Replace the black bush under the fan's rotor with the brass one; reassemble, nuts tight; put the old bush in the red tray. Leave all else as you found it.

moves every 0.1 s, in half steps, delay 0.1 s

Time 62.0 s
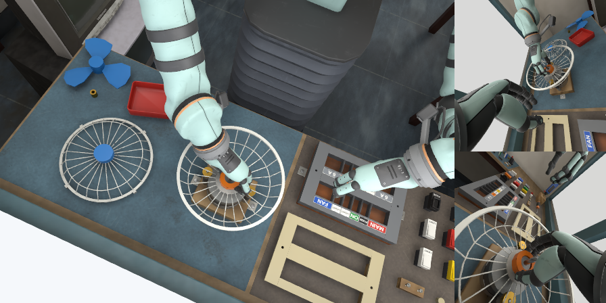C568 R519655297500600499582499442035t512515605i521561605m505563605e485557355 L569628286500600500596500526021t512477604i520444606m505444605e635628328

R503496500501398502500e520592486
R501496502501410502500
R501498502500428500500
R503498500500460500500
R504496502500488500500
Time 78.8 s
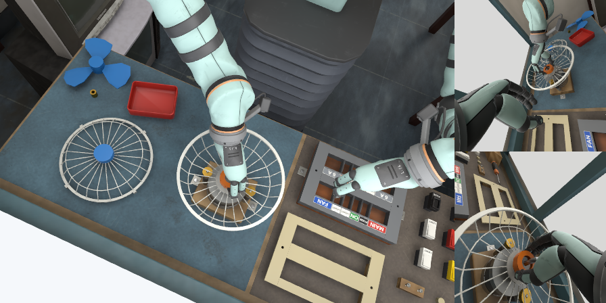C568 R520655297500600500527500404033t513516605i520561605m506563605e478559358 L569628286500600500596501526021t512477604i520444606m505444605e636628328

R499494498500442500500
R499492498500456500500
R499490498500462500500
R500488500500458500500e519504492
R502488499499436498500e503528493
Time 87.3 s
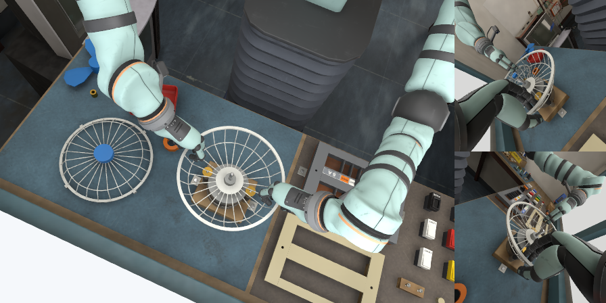C568 R496651310500600500587500450016t513525605i520553606m505554606e462556370 L542651283500600500587500451014t513474604i520448606m505447605e607622323

Rt500505500i500493500m500494500 Lt500496500i500506500m500505500
Rt500505500i500493500m500494500 Lt500496500i500506500m500505500
Rt500505500i500494499m500494499 Lt500496500i500507500m500505500
Rt500505500i500495499m500494500 Lt500496500m500505500
Rt500505500i500497499m500495500 Lt500496500i500502499m500506500
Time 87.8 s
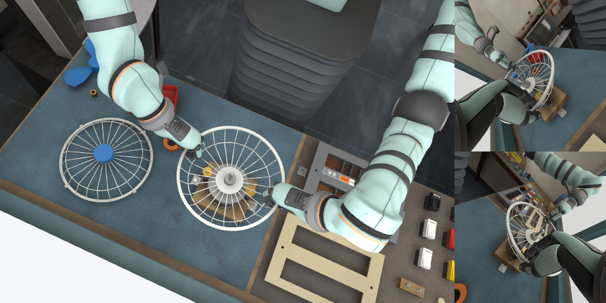C568 R496651310500600500587500450001t513532605i520545606m505546605e462556370 L542651283500600500587500451002t513468604i521455606m506453606e607622323

Rt500502499i499496499m500499499 Lt500496500
Rt500506497i498493497m500498497 Lt500497499i499505498m500502498
Rt501511495i497491496m500496496 Lt500493497i498508498m499503497
Rt501513495i497491496m499495497 Lt501489495i497510497m499506496
R501494502i498492497 L502494503t501489495
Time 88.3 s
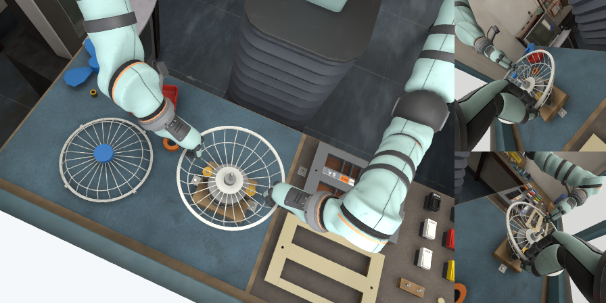C568 R496651310500600500587500450000t513535604i520543605m506543604e462556370 L542651283500600500587500451000t513465604i521456606m505456605e607622323

R501486502t501510496 L502486503t501488495i497509496
R501474502 L502474503500502500500e492492496
R501458502500498500500 L501458502t501489496i498508497
R501446504 L501446502
R505440507 L506438505
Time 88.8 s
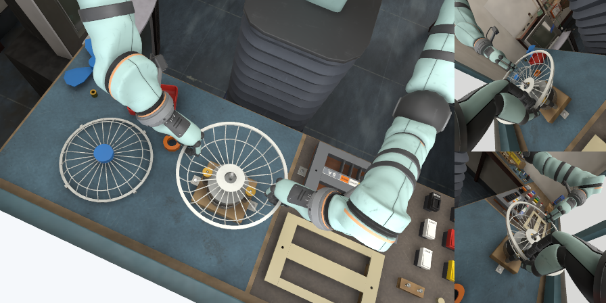C568 R496645310500600500587500450000t513535604i521543606m505542603e462552371 L542645283500600500587500450000t513464603i520457606m505458604e607621322

R509440513 L512440514
R525458536 L527458535
R541480559 L543480558
R549492571 L552492571e559536522
R551496574 L553496573e560534526
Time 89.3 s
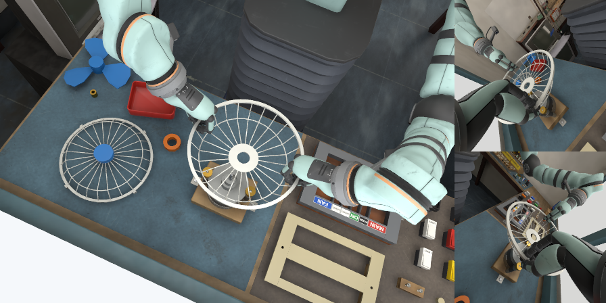C568 R502635319500600500587500450000t513535603i521543606m505542603e463540376 L549635292500600499587500450000t513464604i520457606m505458604e615621320

R551498574 L551498574e562528525
R550500575 L552502574e562526525
R549506573 L550508572e559526532
R544516567 L547518567e554528538
R533542550 L534542549e533536550
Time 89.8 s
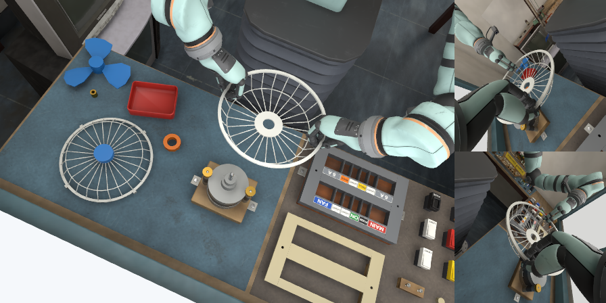C568 R516636338499600500587500450000t513535603i521543606m505542603e463535380 L562636311499600499587500450000t513464604i520457606m505458604e632629329

R520568532 L521568530e511546561
R508582519 L509580516e497546566
R502586510 L505586511e487544565
R501586509 L503586508e481540564
R503586508t500509497m500496498 L505584507e479534561
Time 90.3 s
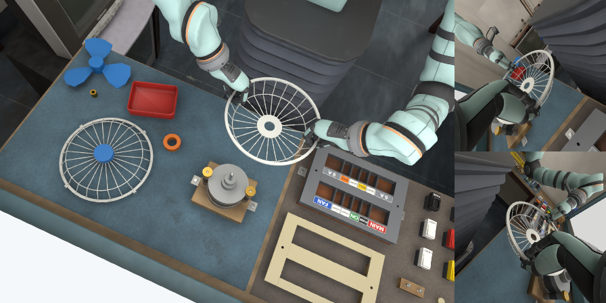C568 R520656344500600500587500450000t513536603i521543606m505542603e460551374 L566656318500600500587500450000t513464604i520457606m505458604e635641345

R502584506 L503582505e476526556
R501580504 L502580503
R500566503 L502564503e491510528
R500550500 L501548502e505504511
R501536502 L503534500
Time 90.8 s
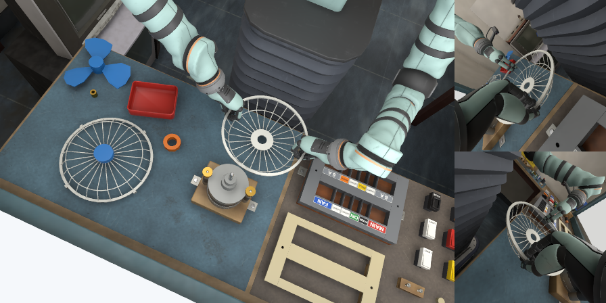C568 R520676345500600500587500450000t513535604i521543606m505542603e459572371 L566676318500600500587500450000t513464604i520457606m505458604e630647358

R500526503t500507498i498494498 L503526500t500492497i498507497m500503498
R500514503t500503499i499498499m500499499 L501512502t500497499i500502499m500501499
Rt500499500i500501500m500501500 L501502502t500501500i500499500m500499500
Rt500498500m500502500 Lt500502500m500498500
R501500502t500498500i500503500m500503500 Lt500503500i500498500m500498500
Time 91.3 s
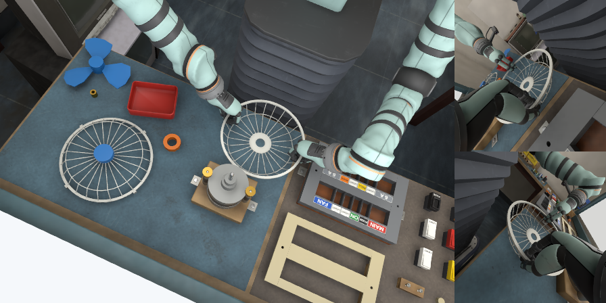C568 R520681345500600500587500451000t513534604i520543606m505542603e459579371 L566681318500600500587500450000t513465604i520456606m505457604e630648359

Rt500497500i500503500m500503500 Lt500503500i500497500m500497500
Rt500494500i500509500m500507501 Lt500506500i500493500m500493500
Rt500489500i501516500m500515502 Lt500512501i499484500m500485501
Rt500491500i500517499m500517502 Lt500510501i501483499m500484501
Ri500514499m500515502 Li500488499
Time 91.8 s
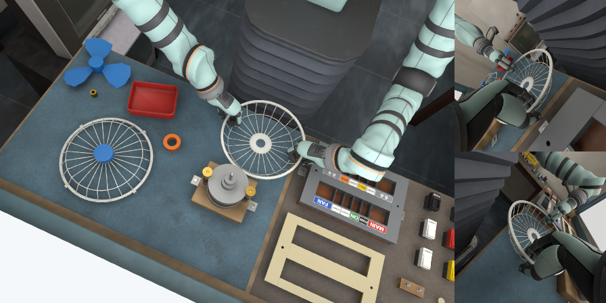C568 R520681345500600500587500451014t513527604i520553605m505552604e459579371 L566682318500600500587500450014t513473604i520447606m506447604e630648359

Ri500503500m500503501 Li500498499m500498500
Ri500497501m500497500 Li500503500m500502500
Ri500495501 Li500504501m500503500
hold
Ri500498500
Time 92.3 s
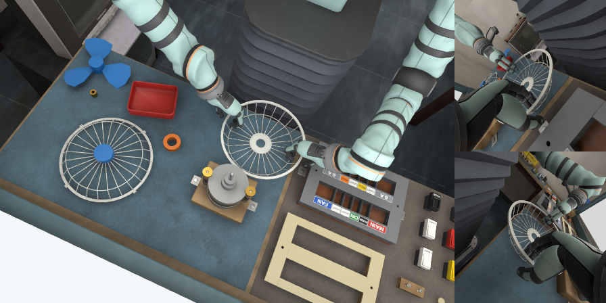C568 R520681345500600500587500451023t513523604i520558605m505557605e459579371 L566681318500600500587500450023t513478605i520442605m505442605e630648359

Li500501500
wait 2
R501480502 L501478502
R499464498499502498500t500496500i500504500m501503500 L497460500500496500500t500503500i500497500m500498501
R491456484499512498500t500491500i500509500m501509500 L487458492500484500500t500509500i500492500m500492501
R484454470499524498500m500508500 L475460486500472503500i500492500m500492500
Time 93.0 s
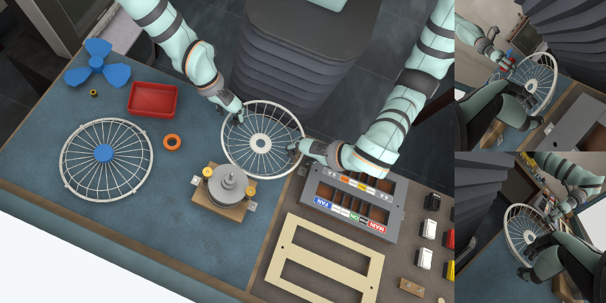C568 R520677344500600500586500449025t513521604i520558605m505558605e458576372 L566676318500600500588500452025t513479605i520442605m505442605e631647358

R479454459499530498500 L470462482500466503500i500494500
R476454456499532498500 L470462482501464502500
R477452453497534500500 L469462483501464502500e491496487
R478452454497534500500 L469464483500464503500e491494487
R478454454497532500500 L467464481500462503500e491494487
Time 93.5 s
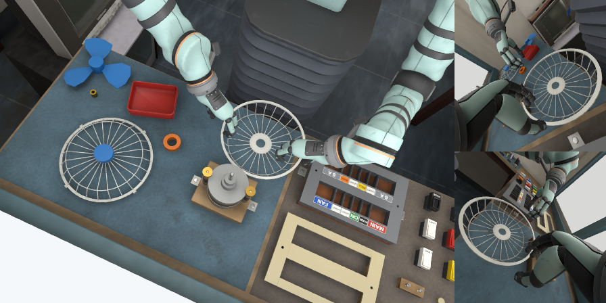C568 R513664332502600498567498426039t513514604i520566605m505565605e457566374 L557667312499600500599501483039t513487605i520435606m505435605e628647356

R478456454497532500500 L469462483500464503500e492494481
R481464452499534498500 L469464483500464503500e486494483
R486472449499534498500 L467466481500464503500e485492481
R489480446497534500500 L467470477500464503500e484490477
R493486444497532500500 L467476477500464503500e486488473
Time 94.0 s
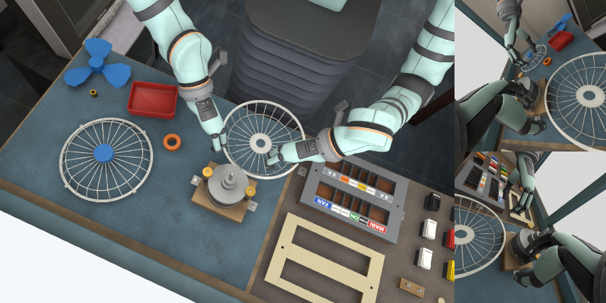C568 R508655318502600496541496409039t513514604i520566605m505565605e459558372 L548658307497600499598503518039t513487605i520435606m505435605e625645351

R497494443498532501500e536498468 L463480472498464501500e482486471
R502498443497532502500e541504464 L459484465498464501500e476482466
R503500452496528501500e535508470 L455492460498464504500e470480467
R501500463497522500500e527508479 L454498459497466502500e468480468
R499498481 L460500464498472501500e474478467
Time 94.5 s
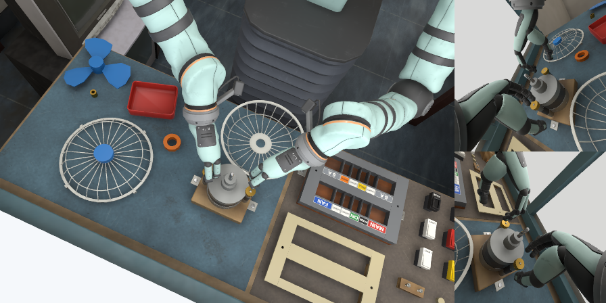C568 R507655303501600494513494401039t513514604i520566605m505565605e468557364 L536655297496600497586505550039t513487605i520435606m505435605e619641343

R500498497 L471500472498478501500e482478471
L485498486498486501500e491486484
L496496498
hold
hold
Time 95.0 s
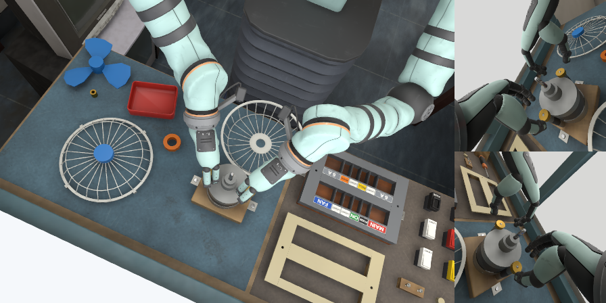C568 R507655302501600494511494401039t513514604i520566605m505565605e470558363 L531655292496600496578506562039t513487605i520435606m505435605e614636337

R501512502500502500500 L501512502
R500524500 L501526502
R500526500 L501528502500500503500
R503524500 L498522501
R503512491 L492512496500500500500
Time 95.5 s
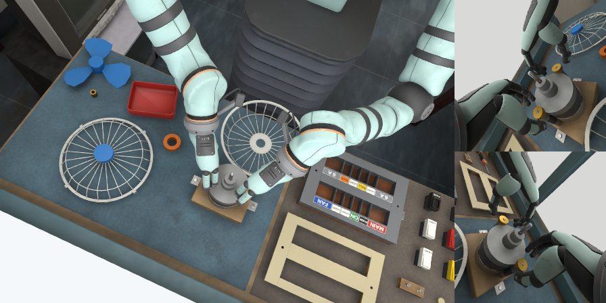C568 R507660301501600494510494401039t513514604i520566605m505565605e469562362 L531660292495600496578507562039t513487605i520435606m505435605e615637338

R500500478 L483502490
R491496477 L473496497e482484481
R481496479 L470496506e486480476
R483496473t499504500 L470496499e482480478
R497496468t498507500 L472496485t501495500
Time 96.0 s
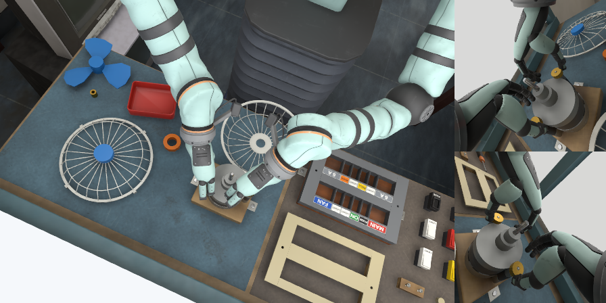C568 R505661296501600494510494401046t513507604i520566605m505565605e471564361 L525662291495600496578506562044t512491605i520435606m505435605e612635335

R515498472t500509500 L486496473t500493500
R529498482t502509500 L502496467t499493499
R536496499t504506500 L522496472t497495499
R534494518t504502501 L534496486t497498499
R519494531t502499501e498496501 L533496506t498502500
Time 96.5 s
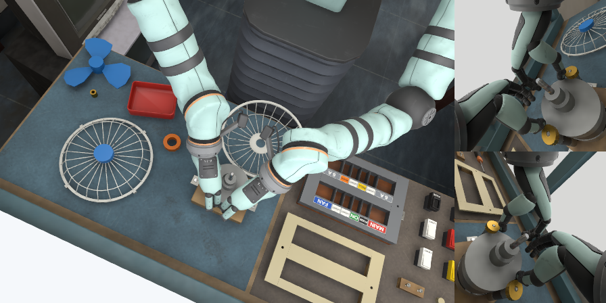C568 R510661292501600494510494401036t512517604i520566605m505565605e477565358 L524662284495600496578506562036t514483604i520435606m505435605e610631331

R502496535t501497500e490494507 L527496521
R483498529t499496500e481500511 L513498530t500505501
R471498518t499495500e478502513 L498498533
R468500503t496495500e487504506 L482498530t503505501
R466498487t493496500e495500503 L469496519t505503501
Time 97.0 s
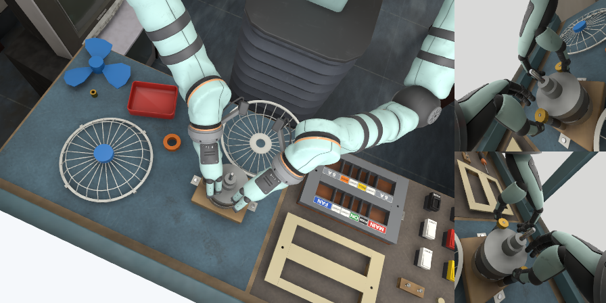C568 R509661298501600494510494401040t519513605i520566605m505565605e473564360 L529661289495600496578507562040t509487604i520435606m505435605e615634334

R477498474t491500499e510504493 L465498502t506500500
R493498466t492506499e521502488 L467496484t505497500
R514498471t495509499 L483498473t502495500
R528496481t499509500 L503498469t500495500
R534494500t501506500 L522496475t498496500
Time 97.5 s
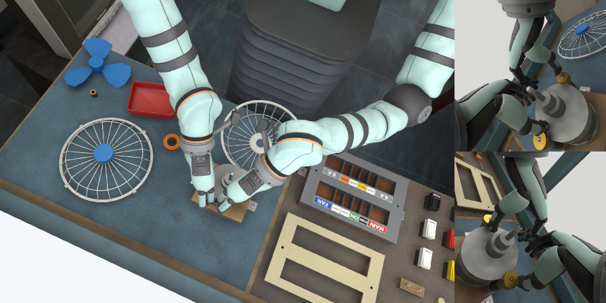C568 R506662292501600494510494401042t507511604i520566605m505565605e475564358 L521662287495600496578506562041t517488605i520435606m505435605e609632333

R534496518t504504501 L532494487t497498500
R521496530t505501501 L535496505t495502500
R504498537t506497501 L531498520t495505500
R486498532t505493501 L516498533t496508500
R472498522t502490501 L499498537t499509500
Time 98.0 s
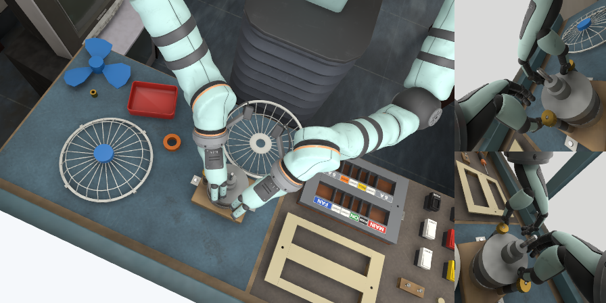C568 R511661296501600494510494401031t514522604i520566605m505565605e475564359 L529661286495600496578507562035t511482604i520435606m505435605e614633332

R465500505t498489501 L483498531t502507500
R466500490t494489501 L468496520t504505500
R473500475t491492500 L464498501t504501500
R489500466t488500500 L471498483
R508500470t489508500 L486498473t502495500
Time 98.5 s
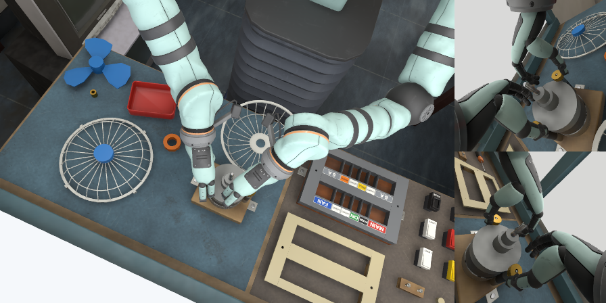C568 R505661295501600494510494401053t518500604i520566605m505565605e472564360 L523661290495600496578506562047t513494604i520435606m505435605e611634334

R526498477t494513500e533496482 L502498467t500494500
R537496496t500514500e527494486 L522498472t498494500
R536494514t505514500e509498496 L536496485t495496500
R525496529t510508501e491504504 L537496504t494499501
R507498539t511502501 L534498520t494503501
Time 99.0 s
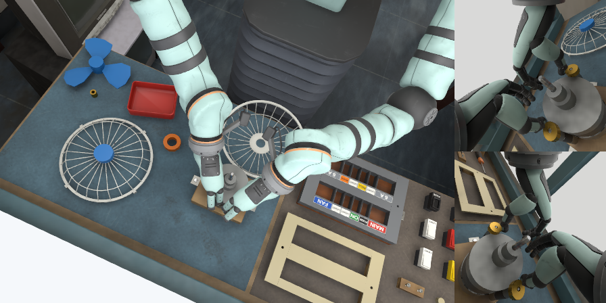C568 R511661292501600494510494401034t504519603i520566605m505565605e478563357 L525661284495600496578506562035t515482604i520435606m505435605e611631332

R488500535500502500500t510495502 L520498532t496505501
R473498524t506490502 L502496535t499507501
R476500514t501487502 L496498525t501505500
Rt496486501 Lt503504500
Rt493488501 Lt503502500
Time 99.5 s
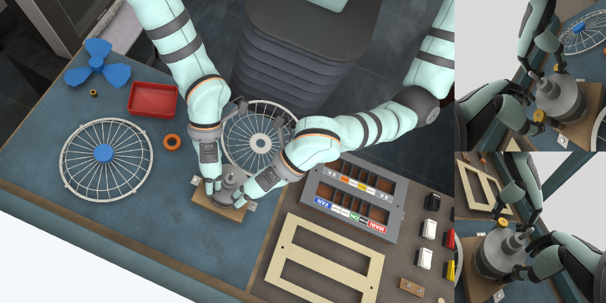C568 R509661298501600494509494401035t521518604i520566605m505565605e472563360 L529661290495600496578507562041t510488605i520435606m505435605e615635334

Rt492492500 Lt503499500
Rt492496500
Rt496501500 Lt502497500
R494496499t499504500 L493498505t502496500
R483496490t501505500 L480498509t502496500
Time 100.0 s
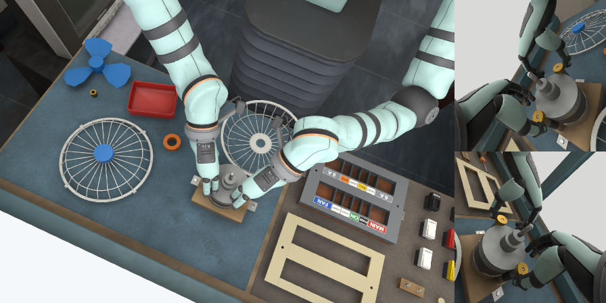C568 R508661298501600494509494401045t512508605i520566605m505565605e472564361 L528661290495600496578506562042t511490605i520435606m505435605e615635334

R481496479 L470496506t503495499
R488498469t499507499 L468498493
R504498468t500509499 L477498477t502493499
R524496476t501509499 L494498467t500493500
R535496490t503507500 L514496471
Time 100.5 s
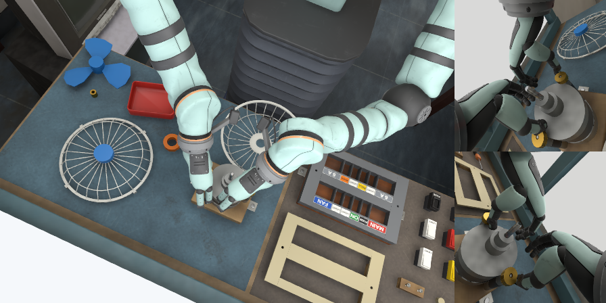C568 R505661292501600494510494401041t511513604i520566605m505565605e475564359 L522661288495600496578506562038t515486604i520435606m505435605e609633333

R536496509 L526494482t498500500
R527494525t502499501 L530494498t498503500
R510496535t501497500e492496506 L531496513t498504500
R491498533t500496500 L523498526t499507501
R477498523t499496500 L507498534
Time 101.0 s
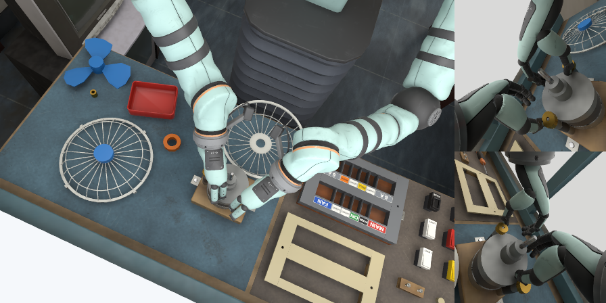C568 R511661296501600494510494401036t514517604i520566605m505565605e476563358 L528661285495600496578507562035t512483604i520435606m505435605e614633332

R469498512 L491500533t501506501
R465498495t494495500 L474498526t504504500
R471498479t492497500 L465496510
R484498467t491503500 L467496491t503499500
R504498468t494507500 L478498476t502498500
